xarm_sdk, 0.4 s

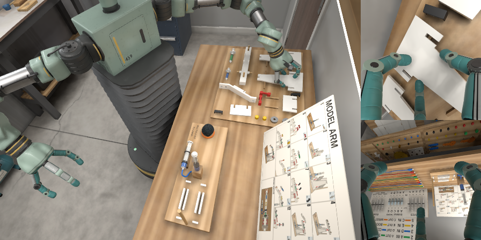R 371 -490 205, 54 16 -82, 14 95 28, 120, tips 0 -68 146, 59 34 147, -59 34 147. L 589 456 40, 45 25 -86, 5 -97 -25, 60, tips 0 43 146, 23 -13 143, -36 -24 147. Base. Camera 839 -348 799, -49 33 -81, 69 71 -13
right.set_servo_cartesian([371.2, -490.4, 205.0, 161.5, 29.6, 162.0])
right.set_gripper_position(720)
right.move_thumb(0.0, -68.4, 146.5)
right.move_index(58.9, 33.9, 146.7)
right.move_middle(-58.9, 33.9, 146.7)
left.set_servo_cartesian([589.5, 455.8, 39.9, -163.7, -26.3, -4.6])
left.set_gripper_position(357)
left.move_thumb(0.0, 43.5, 146.4)
left.move_index(22.9, -13.0, 143.3)
left.move_middle(-36.2, -24.4, 146.6)
base.move(0.0, 0.0, 0.0)

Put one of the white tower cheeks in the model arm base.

right.set_servo_cartesian([395.5, -444.8, 262.9, 169.9, 27.6, 175.2])
right.set_gripper_position(542)
right.move_thumb(0.0, -58.1, 146.4)
right.move_index(42.4, 24.7, 146.5)
right.move_middle(-42.4, 24.7, 146.5)
left.set_servo_cartesian([590.3, 455.8, 50.8, -163.7, -26.3, -4.6])
left.set_gripper_position(269)
left.move_thumb(0.0, 31.3, 144.4)
left.move_index(22.6, -12.9, 143.2)
left.move_middle(-25.8, -8.7, 143.4)
